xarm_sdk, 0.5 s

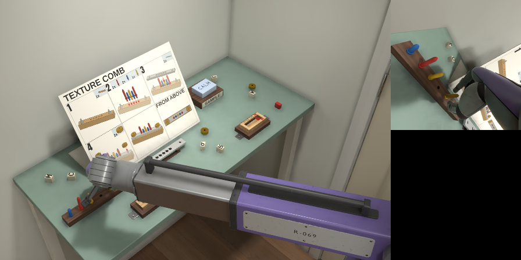R 808 115 53, -6 -38 -92, 99 -16 0, 7, tips 15 29 122, 15 66 123, 6 36 86, -9 32 78, -18 32 70. Base. Camera 115 638 1030, 43 -59 -68, -81 -59 0
arm.set_servo_cartesian([807.6, 115.2, 52.7, 179.9, 22.9, 80.6])
arm.set_gripper_position(67)
arm.move_thumb(14.9, 28.7, 122.5)
arm.move_index(15.3, 66.0, 122.7)
arm.move_middle(6.5, 36.2, 86.2)
arm.move_ring(-8.6, 31.7, 78.2)
arm.move_little(-18.2, 32.0, 70.1)
base.move(0.0, 0.0, 0.0)

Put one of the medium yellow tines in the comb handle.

arm.set_servo_cartesian([807.7, 115.3, 52.7, 179.9, 22.9, 80.7])
arm.set_gripper_position(0)
arm.move_thumb(14.9, 36.8, 122.1)
arm.move_index(15.3, 63.2, 122.2)
arm.move_middle(6.5, 35.9, 85.8)
arm.move_ring(-8.6, 31.6, 77.0)
arm.move_little(-17.8, 32.0, 70.2)
base.move(-0.3, -0.1, 0.0)
